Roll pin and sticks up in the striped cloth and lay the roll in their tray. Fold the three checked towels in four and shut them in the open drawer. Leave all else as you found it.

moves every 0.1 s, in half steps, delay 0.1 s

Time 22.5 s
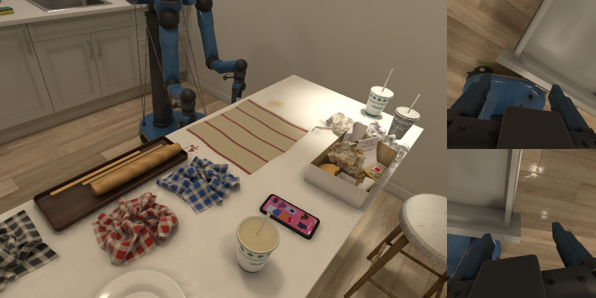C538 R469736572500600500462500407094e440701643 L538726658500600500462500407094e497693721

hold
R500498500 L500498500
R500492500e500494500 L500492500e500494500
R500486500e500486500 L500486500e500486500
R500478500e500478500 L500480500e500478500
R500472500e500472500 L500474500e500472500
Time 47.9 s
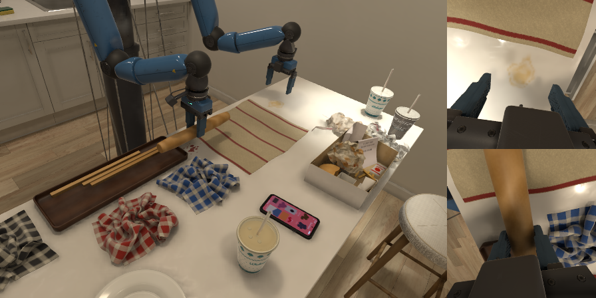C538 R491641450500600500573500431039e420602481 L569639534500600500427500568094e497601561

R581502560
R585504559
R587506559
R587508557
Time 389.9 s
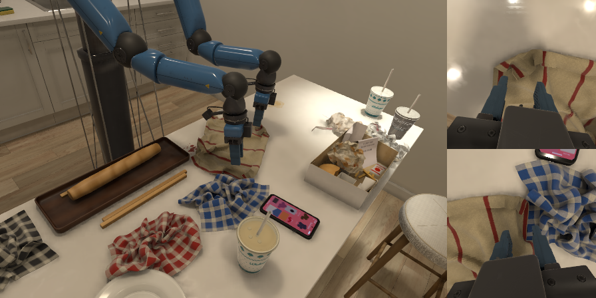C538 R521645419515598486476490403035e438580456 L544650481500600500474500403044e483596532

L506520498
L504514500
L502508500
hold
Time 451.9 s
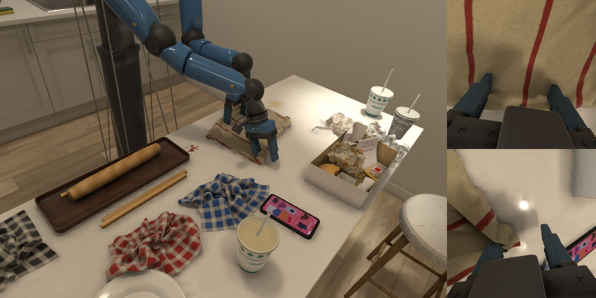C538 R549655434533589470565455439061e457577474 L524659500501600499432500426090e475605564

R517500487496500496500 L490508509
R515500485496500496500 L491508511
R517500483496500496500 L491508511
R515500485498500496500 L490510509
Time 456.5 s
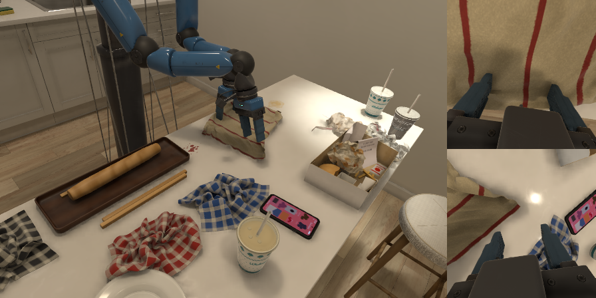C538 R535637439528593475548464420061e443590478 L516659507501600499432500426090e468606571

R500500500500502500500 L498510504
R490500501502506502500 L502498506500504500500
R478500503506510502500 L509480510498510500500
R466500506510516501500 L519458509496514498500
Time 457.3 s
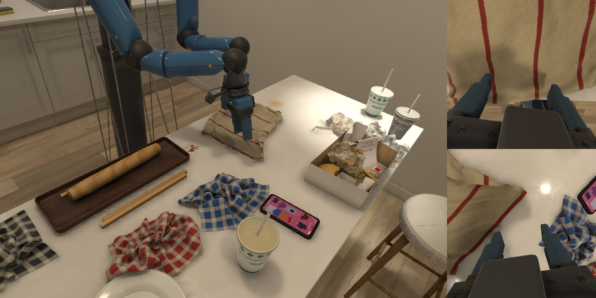C538 R524637442522595479529473408063e437594479 L524648510503600496419500442076e470606570

R476502531512526503500 L553480511500532494500
R478504533512526503500 L559484511500532494500
R478506535510528503500 L561486511500534494500
R480504535510528503500 L563486509500534494500
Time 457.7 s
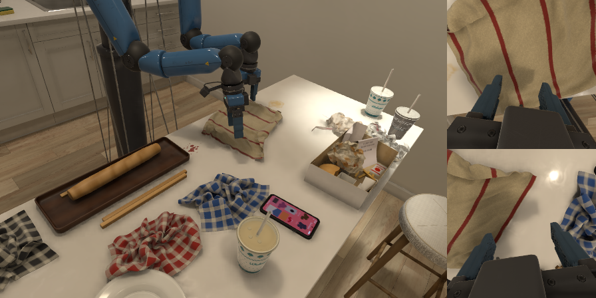C538 R519638449516597484510482402090e435595482 L536644513506600495407504464060e474605567

R482504535510526503500 L562488507500532494500
R482506537512526503500 L560490503500532494500
R484508539512526503500 L556492499500534494500
R486506537510528503500 L550494495500534492500
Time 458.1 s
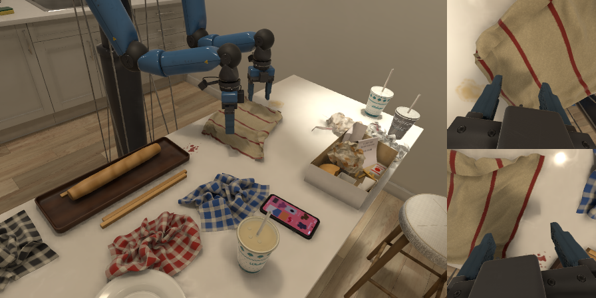C538 R515639458511599489490490401090e433596484 L550642513508599492401507489060e482604563

R486506537510528503500 L546496493500532492490
R488506539508526504500 L537498488500532492500
R490508539506524502500 L531500486500532492500
R492508540506524502500 L531502484502532492500
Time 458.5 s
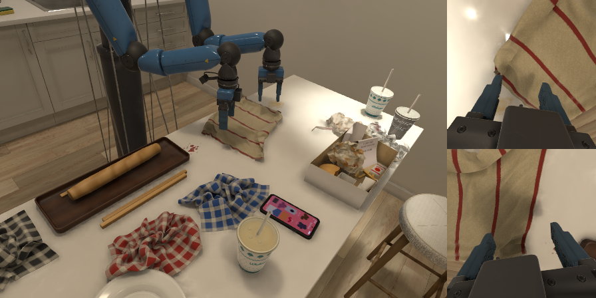C538 R513641466507600493470496405090e432597486 L559642511511599489402513514059e487602560

R494510544506524504500 L531502484502532492500
R501510546504524504500 L529504482502532492500
R503512548504524502500 L529506484502532492500
R505512550504526502500 L529508482500534492500
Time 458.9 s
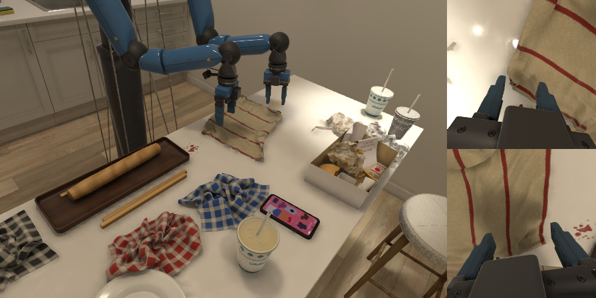C538 R512643476504600496453498412090e432597489 L565643507514598488409518538050e491601557

R507514552504526504500 L525510483500534492500
R511514553506524502500 L523510483501532490500
R511514551506524502500 L523510481501530490500
R508512542504520502500 L517510483500524494500
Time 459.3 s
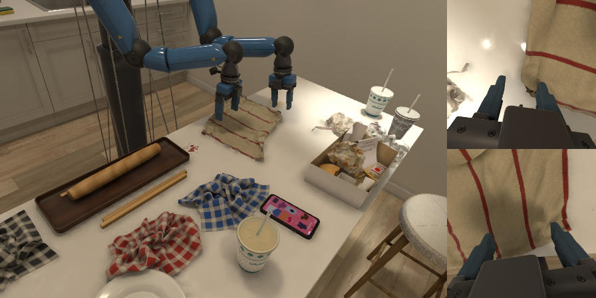C538 R514646487501600499436500423090e434596492 L571645503517597485423523559050e494599555

R506508530502512502500 L513508489500518496500
R503504516502506500500 L508504496
hold
R500500500500500500500 L498498500500500500500
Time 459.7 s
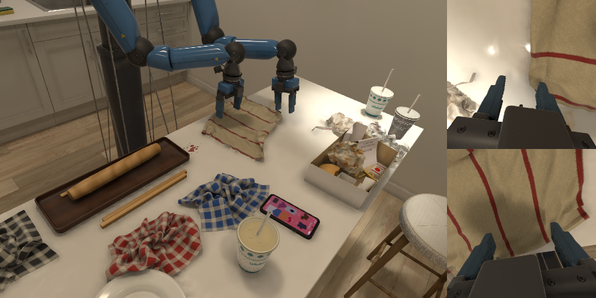C538 R515648492501600500432500427090e435596493 L573646502517597483428524565050e496599555

hold
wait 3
R498498500
R496498500
hold
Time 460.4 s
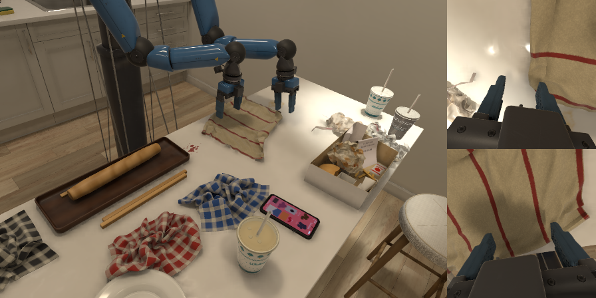C538 R515647491500600500432500427090e435596493 L573646502517597483428524566050e496599555

hold
hold
R502500506500494498496
R507500512498486494500
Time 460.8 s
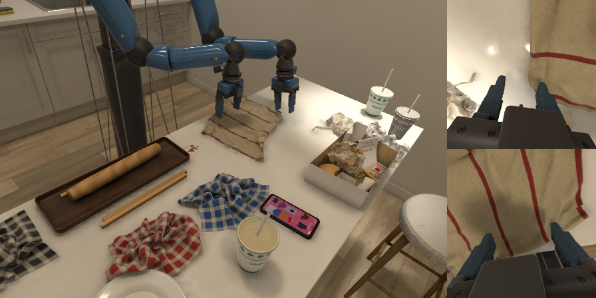C538 R515648492501600500433501426090e435596493 L573646502517597483428524566050e496599555

R509500518497478490500 L500500502
R511500521495472486496 L500502502500500498500
R513500523495470486500
R513502525495470486496 L498500502
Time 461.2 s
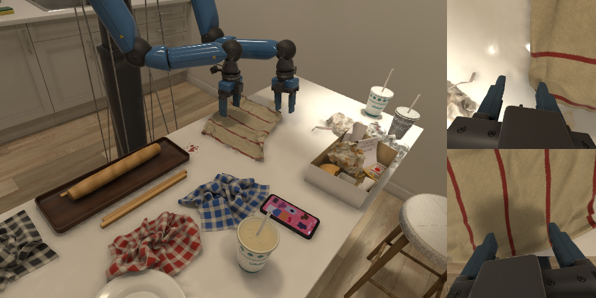C538 R517648496509600498447503415083e433597495 L573647502518597483429525566050e496599555

R515502525495470486500 L500502502
R515502523495468486496
R515502523495468486500 L500502502498500500500
R515502525497470486496 L498502502
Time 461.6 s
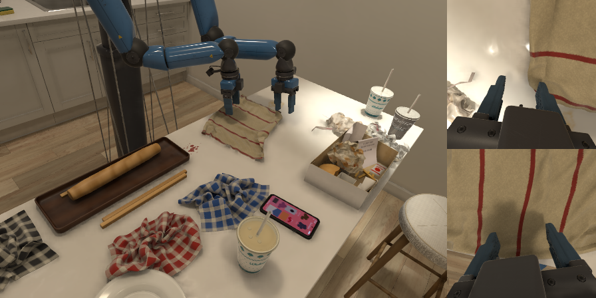C538 R521648502521598498472504404075e430598497 L573647503518597483429525565050e495599555

R517502525497470486500 L498504502
R517504523495470486496 L498504502500500498500
R517504523495470486500 L498504502
R517504523495470486496 L498504502
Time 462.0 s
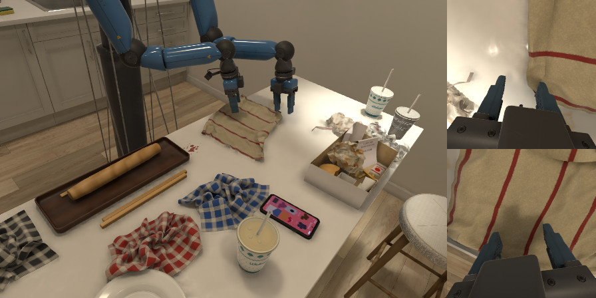C538 R525649507531595501495503400067e428599498 L572648503519597482429526565050e494600556

R517504523497470486500 L496504502
R517506523497470488496 L496506502
R517508523499474488500 L496506502
R517508525501476490496 L494508504
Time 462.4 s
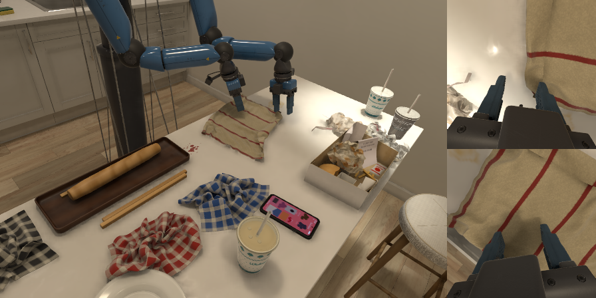C538 R529651512539592507517500402059e427599498 L572650503519597482429526565050e493600556

R517512525503476490500 L494510504
R519514525503476490496 L494512504
R517516523503476490500 L494512504
R517516523503476490496 L492512504
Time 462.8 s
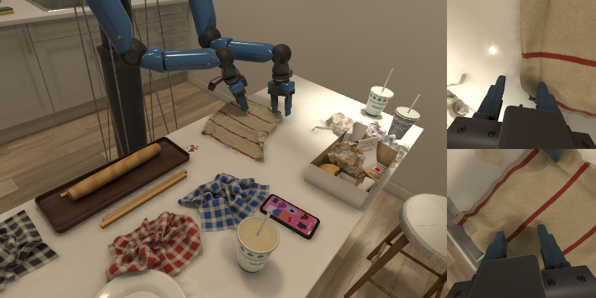C538 R533654518543589517535500407051e428599498 L570652504519597482429526565050e492601557

R515514517502480492500 L494512504
R511510511502486496496 L496508502
R504504506502494498500 L496504502
R500500502502500498496
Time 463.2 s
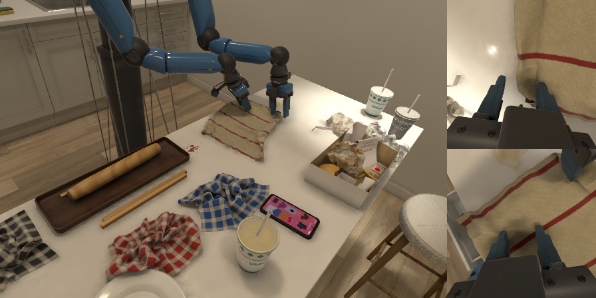C538 R536656520544587523545500411043e430598498 L570654505519597482429526565050e491601558

R498500500500500500500
R498500500500500500496
hold
R500500500500500500496
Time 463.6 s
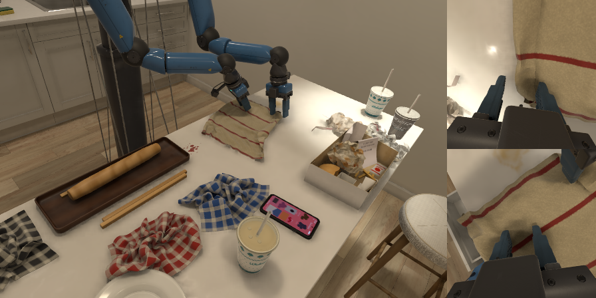C538 R535656521545586523545500411035e430598498 L569654505519597482429526565050e491601558

hold
R500502500500500500496
R500506500
R500510500500500500496
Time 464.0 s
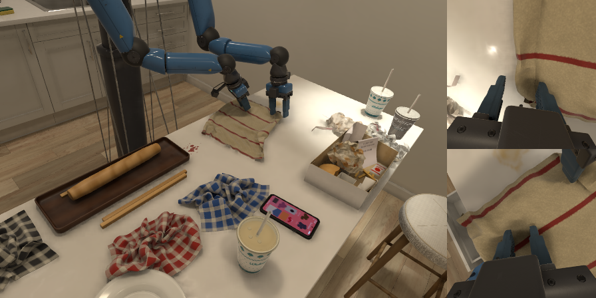C538 R536657521545586523545500411027e430598498 L569654505519597482429526565050e491601558

R500510500
R498510500500500500496
R498512500
R498514500
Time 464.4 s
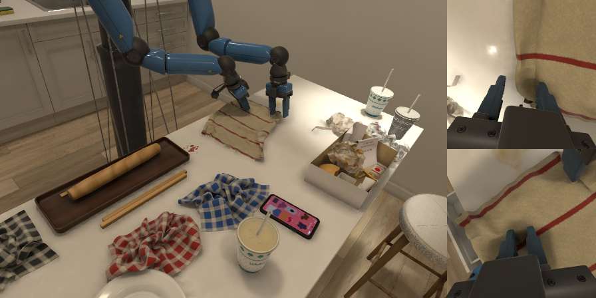C538 R536658521546586523545500411019e430598498 L569654505519597482429526565050e491601558

hold
hold
L504508498498500498500
L506514496496500496500
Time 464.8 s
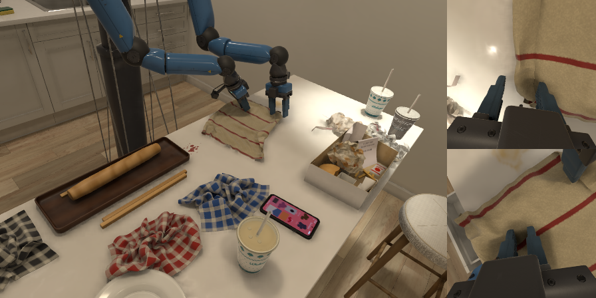C538 R536658521546586523545500411019e430598498 L569654505520596482429527565050e491601558

L506514496496500494500
L510512493494500494500
L512508491494500496500
R498512500 L515502489496500496500
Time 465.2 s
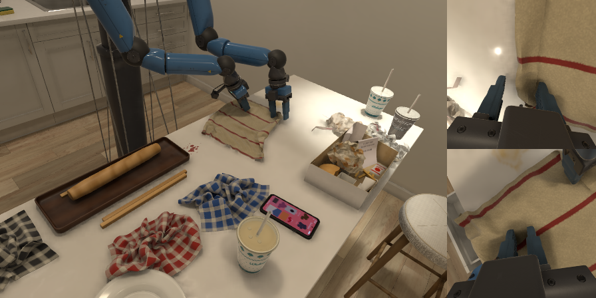C538 R536658521546586523545500411019e430598498 L570657504523595478430532564050e490602559

L519502485498500496500
L521502483498500496500
L523502483496500496500
L523500481496500496500
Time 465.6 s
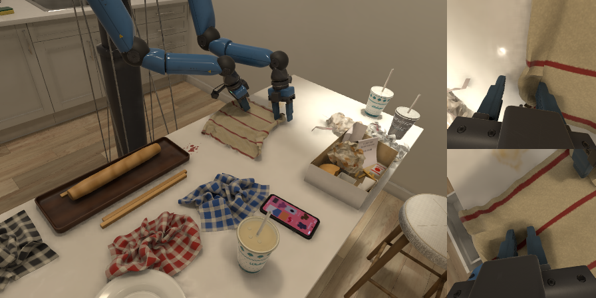C538 R536658521546586523545500411019e431598498 L575656500526594476431535563050e492600557

L527500479496500496500
L527502479496500496500
L525500481496500496500
L525502481496500496500
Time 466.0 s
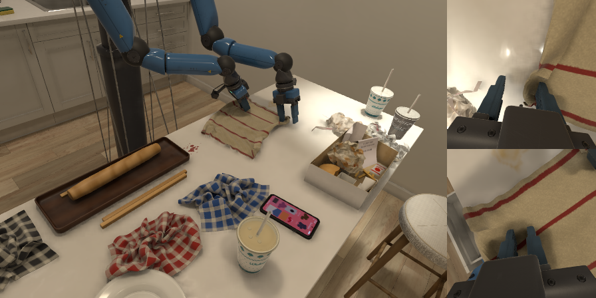C538 R536658521546586523545500411019e431598498 L580656496528592474432538562050e496599554

L525502481496500496500
L523502483498500496500
L523502483
L523502483498502498500
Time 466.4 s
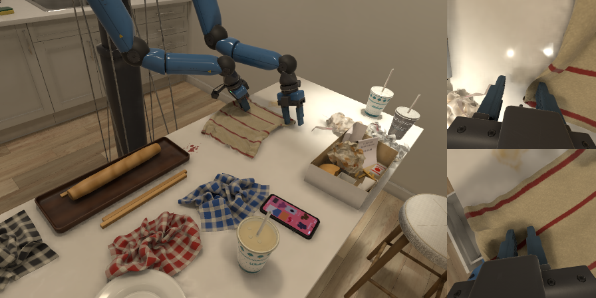C538 R536658521546586523545500411019e431598498 L584656492530591472433541562050e500596552

R496514500 L523502483
L523502485498500498500
L523502483
L521502483498500498500
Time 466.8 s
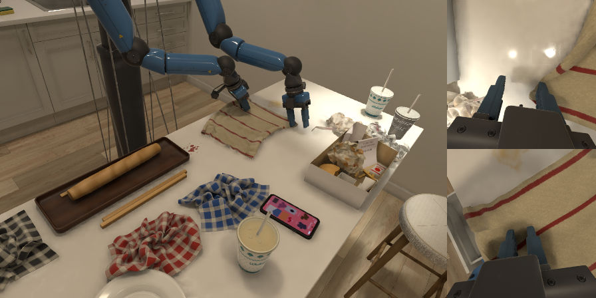C538 R536658521546586523545500411019e430598498 L589656489530591471433542562050e505594549

L521502483498500496500
L521502485
L519502487498500498500
L513502489
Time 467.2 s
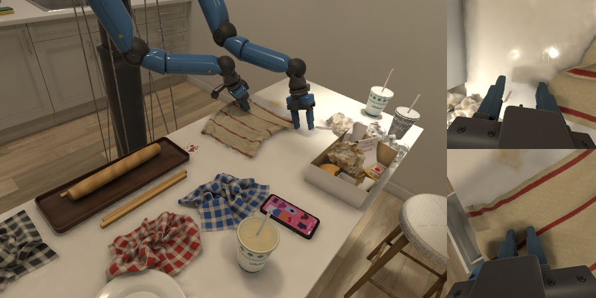C538 R536658521546586523545500411019e430598498 L593656486532590470434544561050e508591546

L508502496
hold
R496512500 L502500500
hold
hold
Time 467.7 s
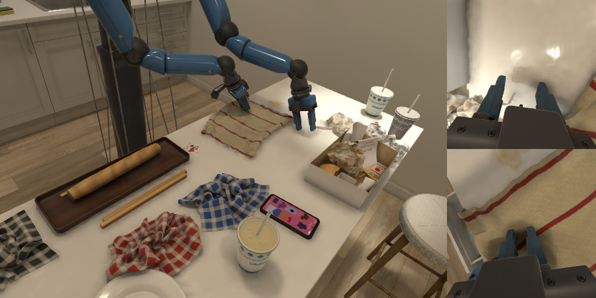C538 R536658521546586523545500411019e430598498 L594656485532590470434544561050e509590546

hold
L490490499502500504510
L478478495506500506540
L466474494511500509500
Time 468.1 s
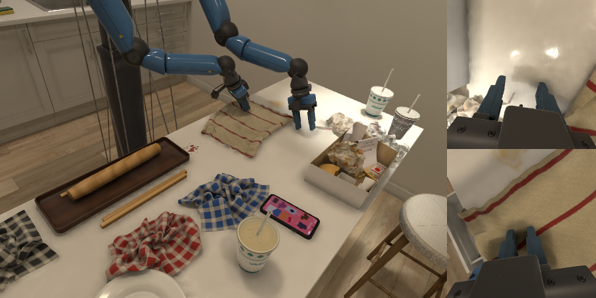C538 R536658521546586523545500411019e430598498 L591653484530591472433541562050e508591546

L452478493513500513500
L441488489513500513500
L435500490511500513500
L435504490511500513500
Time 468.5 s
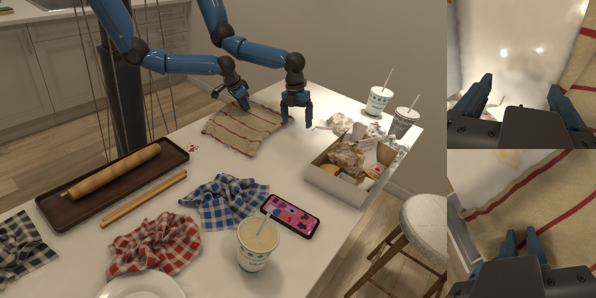C538 R536658521546586523545500411019e430598498 L579650482521596480430529565090e504592544

L439506491511500513500
L452514495508500508500
L466522498
L478526501500500502500
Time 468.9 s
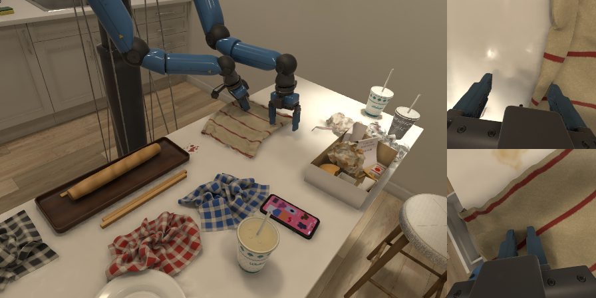C538 R536658521546586523545500411019e430598498 L568653481516598486428521566090e500594543

L488524501
L496514500
hold
hold
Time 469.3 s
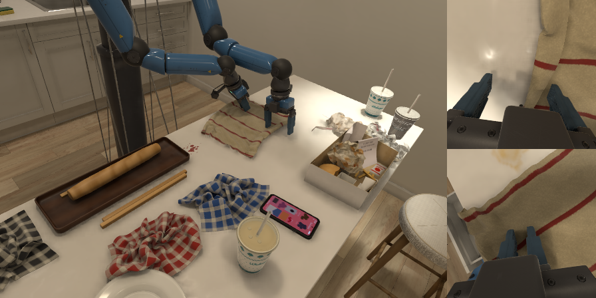C538 R536658521546586523545500411019e430598498 L566656481515598485428521566090e499595544

hold
hold
hold
L504500500
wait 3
L504502496
L508502492
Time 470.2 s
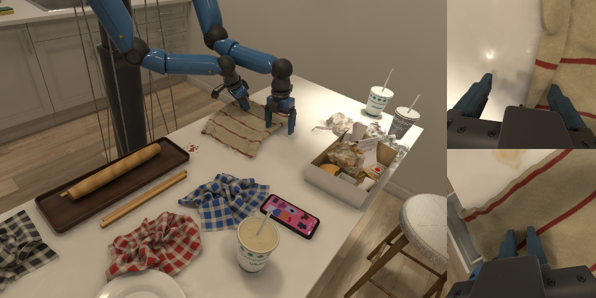C538 R536658521546586523545500411019e430598498 L566656481515598485428521566090e499594544

L513502487
L515502485
L515502483
L517502481500500500490
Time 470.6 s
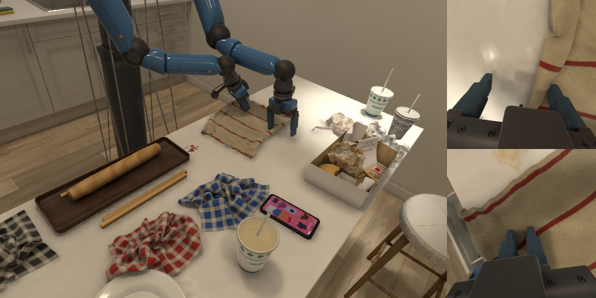C538 R536658521546586523545500411019e430598498 L569657478515598485428521566090e502592540

L517502481
L517502481
L517502479
L515502479
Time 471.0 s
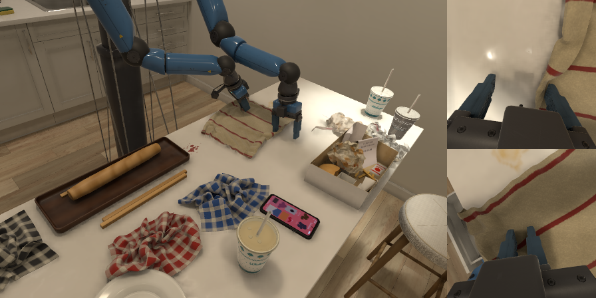C538 R536658521546586523545500411019e430598498 L572657474515598486428521566080e507587536

L513502479
L513502479498500500480
L513502479498500498500
L511500477498500496500
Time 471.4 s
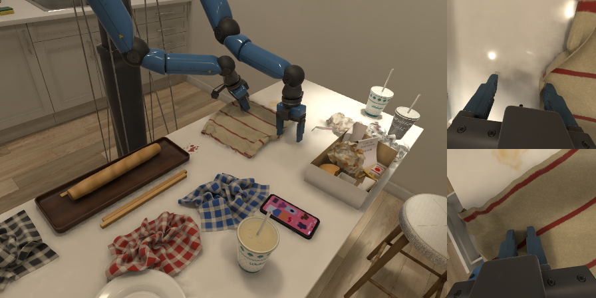C538 R536658521546586523545500411019e430598498 L575657470515598485428521566061e510583532

L509500473496500494500
L506500470494500494500
L504498470494500494500
L502498468494500492500
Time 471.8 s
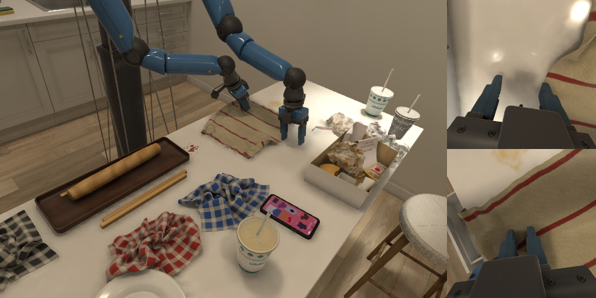C538 R536658521546586523545500411019e430598498 L577657464519597482429526565060e511580529

L500500472494500492500
L501498478494500492490
L503494488494500494500
L504486498496500496500
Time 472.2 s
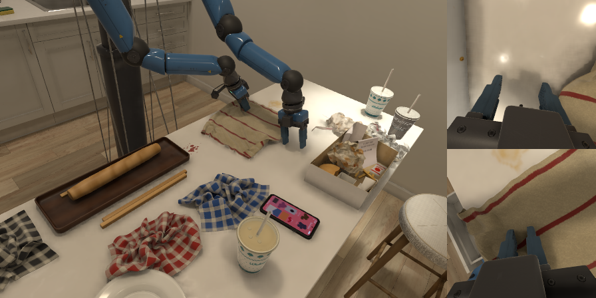C538 R536658521546586523545500411019e430598498 L577656458524594478431533564060e510581528

L509468510
L513452517
L511454519
L509462516
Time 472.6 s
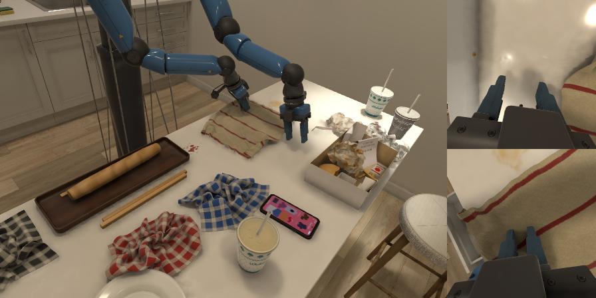C538 R536658521546586523545500411019e430598498 L579648461525594476431535564050e508584531

L507480510
hold
hold
hold
